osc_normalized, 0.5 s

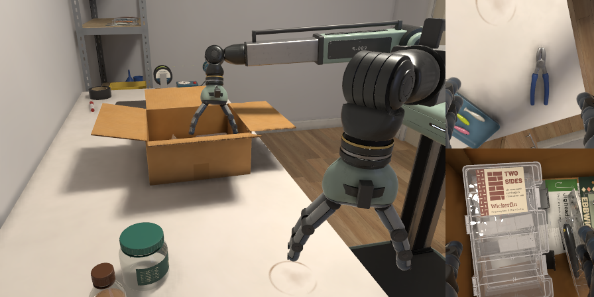R 685 -218 109, 9 35 -93, 100 -2 9, 126, tips 0 -76 146, 12 74 147, -12 74 147. L 628 503 192, 0 0 -100, -92 39 0, 126, tips 0 75 145, 12 -74 147, -12 -74 147. Camera 879 847 528, -19 -89 -41, -98 21 0

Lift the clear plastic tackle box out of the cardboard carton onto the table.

[-0.014, 0.018, -0.043, 0.003, 0.014, 0.015, -1.00, 0.000, 0.000, 0.000, 0.000, 0.000, 0.000, 0.000, 0.000, 0.000, -0.001, 0.001, 0.000, 0.000, 0.000, 0.001, -1.00, 0.000, 0.000, 0.000, 0.000, 0.000, 0.000, 0.000, 0.000, 0.000]
